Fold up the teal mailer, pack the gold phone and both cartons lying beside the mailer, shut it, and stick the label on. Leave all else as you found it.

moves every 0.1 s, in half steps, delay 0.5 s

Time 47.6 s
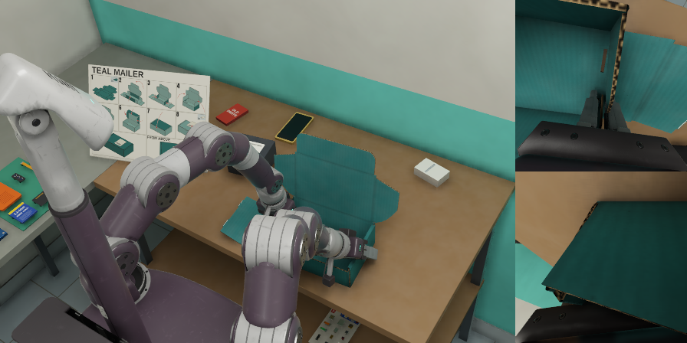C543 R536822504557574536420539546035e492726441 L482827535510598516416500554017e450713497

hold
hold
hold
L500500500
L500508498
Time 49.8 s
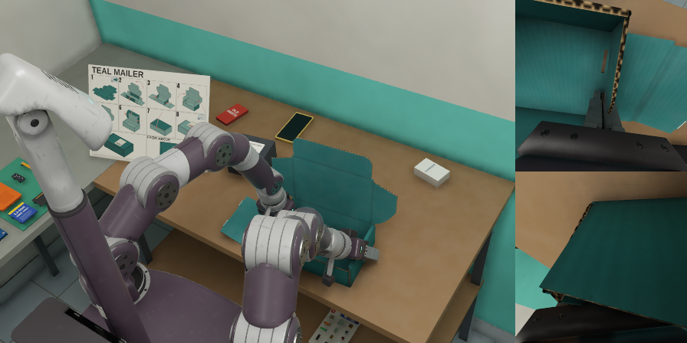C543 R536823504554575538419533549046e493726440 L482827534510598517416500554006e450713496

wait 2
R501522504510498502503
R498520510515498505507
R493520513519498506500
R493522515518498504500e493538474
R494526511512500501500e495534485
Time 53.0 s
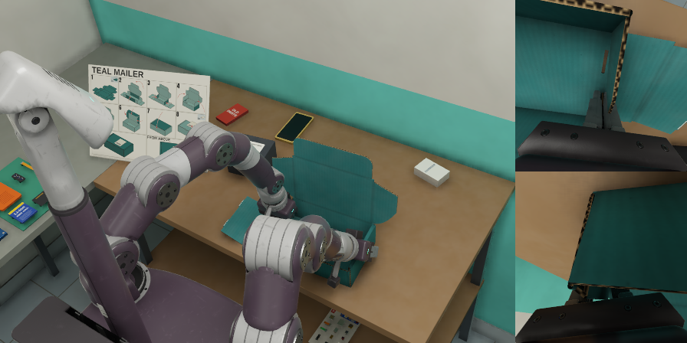C543 R537820505547573549416521549029e494725434 L482827534510598516416500554006e450713496

R509522496
hold
hold
R505524497
R502526500
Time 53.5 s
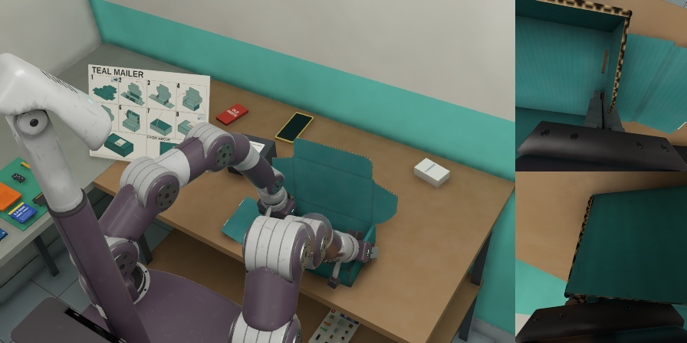C543 R537821505547574548416521549029e495725436 L482827534510598516416500554006e451714496

R498526502
R495526503
R493528505
R491528506
hold
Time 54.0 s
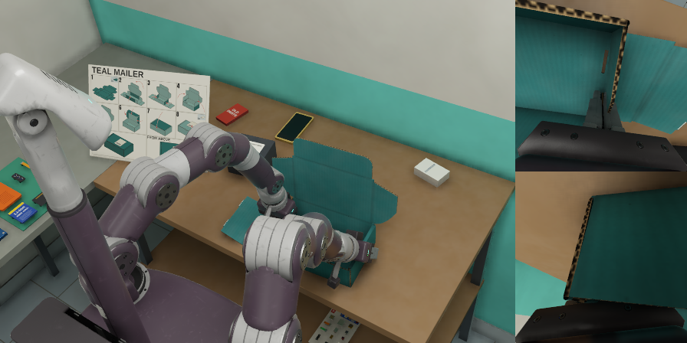C543 R537822505546574548416521549029e495725436 L482827534510598516416500554006e451714496

hold
hold
R500520502 L498506498
R502514500 L498500498498502502520
R502508498
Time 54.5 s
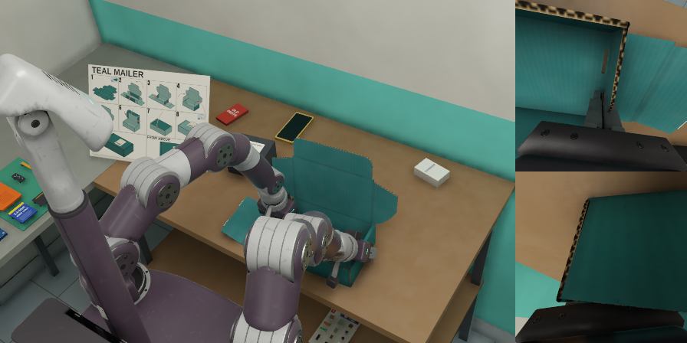C543 R536822505545575548415521548028e495725438 L482827534510598516416500554006e450714496

R504504499 L498492498500500500500
L498458500
L498420500
L487408505498500500500
L472420517496500499491
L449452530493500494500
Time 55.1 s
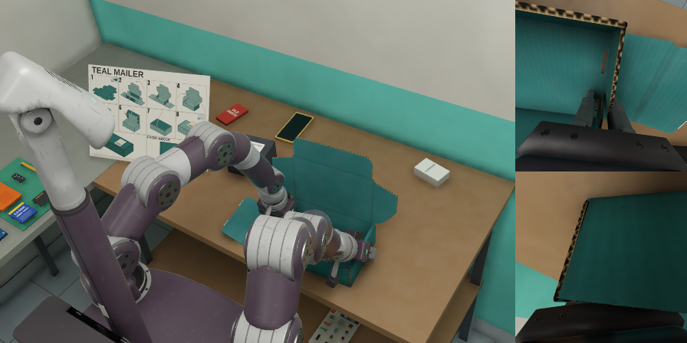C543 R536822505546575547415522548028e495724437 L482827534510598515416500554026e450713496

L430482541490498490492
L421502545488498489500
L419508546488498489491
L419512544488498489500
L422514543490498490500
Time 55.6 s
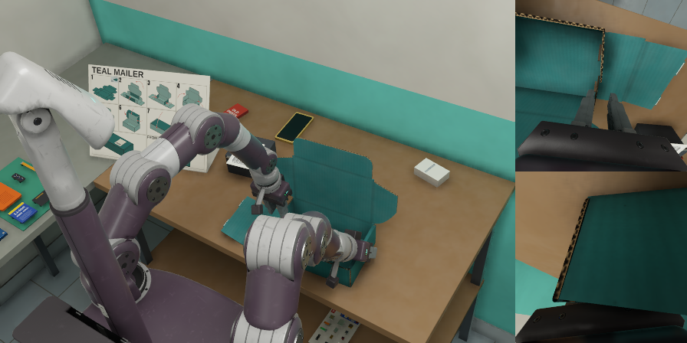C543 R536822505547574548416522549028e495725437 L479809536511598515416501554018e445698495

L426524540490498490500
L435538537490498490500
L461562522490498488500
L487578505490498490500
L500554498495500495500
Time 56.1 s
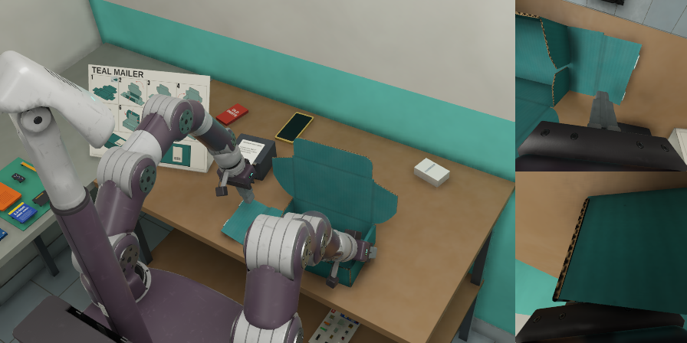C543 R536822505547574548416522549028e495724437 L458808548521598504416516552000e428699505

R500508498 L503518496500500498500
hold
hold
hold
hold
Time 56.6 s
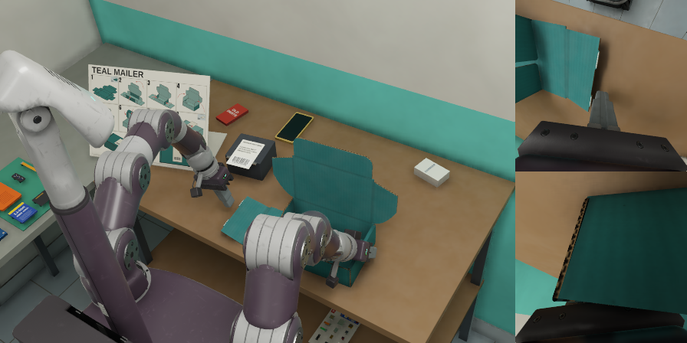C543 R536822505547574547416522549028e495724436 L445824555532595493418531548000e416717515

L502498498
hold
L502498498
hold
hold
L516506493494500491500
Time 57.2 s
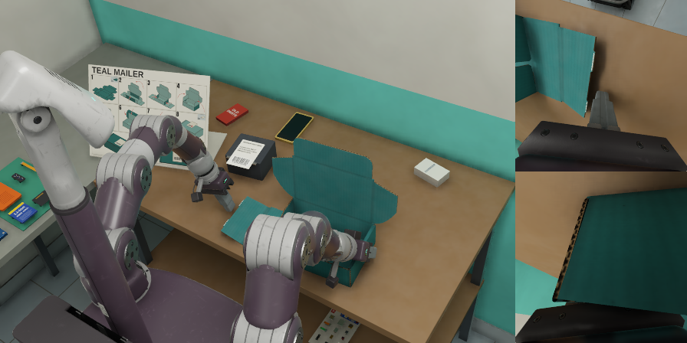C543 R536822505547574548416522549028e495724437 L445824555532595494418531548000e416717515

L529512488490500481500
L530502486490500481500
L526486483493500484500
L532466476
L541452470498502500500
L547442473
L549444469500500502510
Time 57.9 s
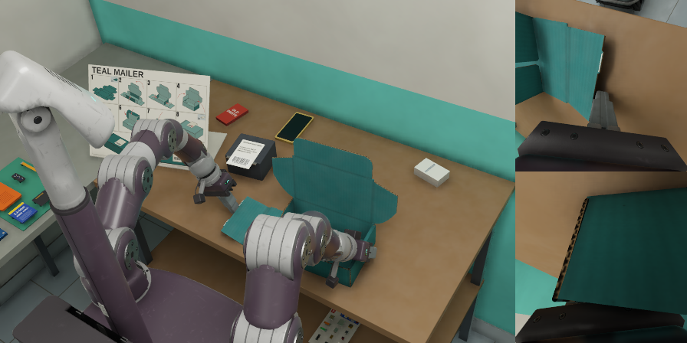C543 R536822505547574548416522549028e495724437 L449826554540591489421540546000e416721515

L552452468496500497500
L552462468495500493536
L549476469496500491500
L547488473495500493522
L545496473
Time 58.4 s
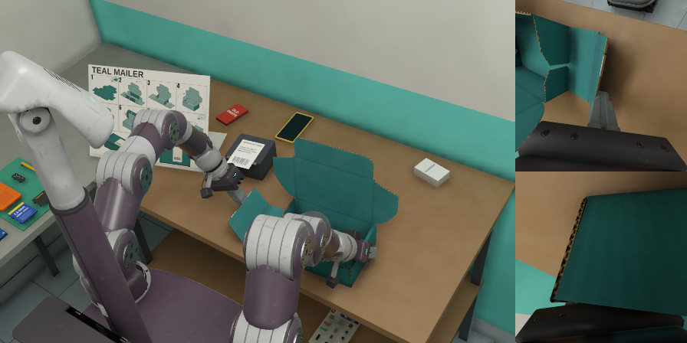C543 R536822505547574548416522549028e495725437 L459813548543589488422544545000e421709512

L544500475
L547502473503500505500
L547504471507502514500
L540508474513502527500
L533514478518502539500
